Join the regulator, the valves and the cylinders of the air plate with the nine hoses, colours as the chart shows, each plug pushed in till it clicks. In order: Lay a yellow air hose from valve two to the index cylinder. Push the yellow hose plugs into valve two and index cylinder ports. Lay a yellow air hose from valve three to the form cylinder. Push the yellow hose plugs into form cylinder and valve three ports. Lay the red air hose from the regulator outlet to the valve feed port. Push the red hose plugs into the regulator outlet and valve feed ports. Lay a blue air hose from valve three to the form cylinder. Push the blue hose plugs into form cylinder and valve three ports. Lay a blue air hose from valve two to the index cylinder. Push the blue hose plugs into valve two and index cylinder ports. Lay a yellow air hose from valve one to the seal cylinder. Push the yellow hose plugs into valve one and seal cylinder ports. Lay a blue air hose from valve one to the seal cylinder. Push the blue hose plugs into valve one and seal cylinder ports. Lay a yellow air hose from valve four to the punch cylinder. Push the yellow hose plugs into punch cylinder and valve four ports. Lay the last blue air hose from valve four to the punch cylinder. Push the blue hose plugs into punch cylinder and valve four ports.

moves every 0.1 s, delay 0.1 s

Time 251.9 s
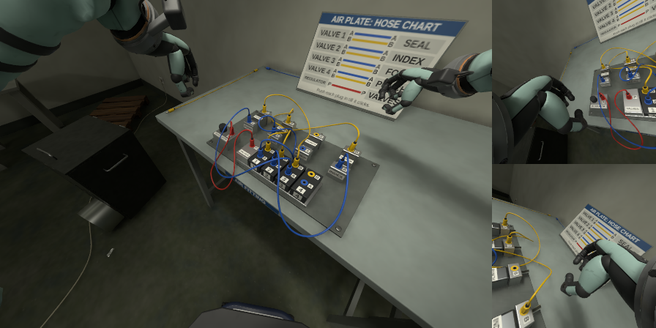C549 R583554340476594525511477597012t514522590i515557592m505536562e626544245 L472537332511599502492502400012t514478590i514443592m505463562e399524287 E509533

R535494495498492484500 L489489502500503511500
R535495495498492484500 L492492500500503508500
R535495495498491484500 L495495500
R536495495498491484500 L498497499500500501500
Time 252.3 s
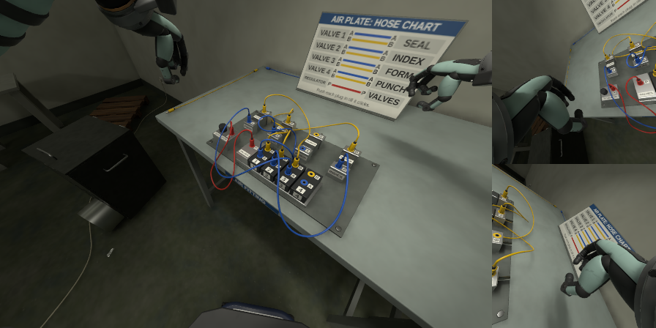C549 R599552338496598521493479598012t514522590i515557592m505536562e627541242 L466532333494600501486500401012t514478590i514443592m505463562e401520287 E509533

R536495496498492484500
R535494496498492484500 L500499499
R535494495497491484500
R535495495497491484500
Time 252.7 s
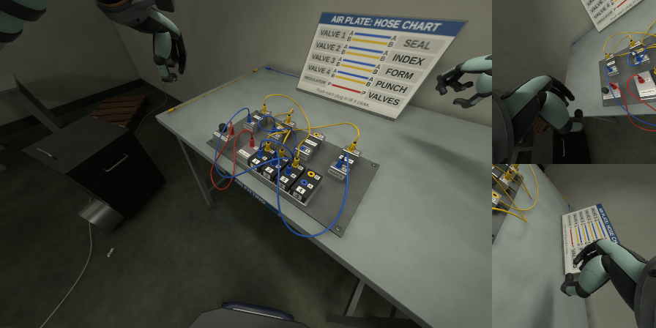C549 R616551336517597518476486596012t514522590i515557592m505536562e628540240 L466532333493600501486500401012t514478590i514443592m505463562e401519287 E509533

R533496495498492485500
R530496495499493486500
R524496496499495489500
R517496497499496492500
